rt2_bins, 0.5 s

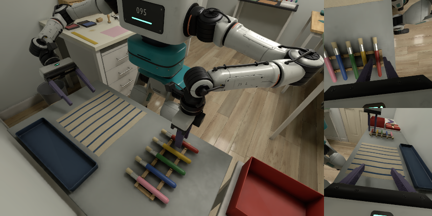R 427 -108 50, 1 84 -55, 100 -1 0, 100. L 342 344 31, 0 -1 -100, -100 -1 0, 40. Base. Camera 671 448 523, -60 -37 -71, -57 82 6

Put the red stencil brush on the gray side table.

0 128 128 128 128 128 128 56 128 128 122 128 127 128 246 128 128 128
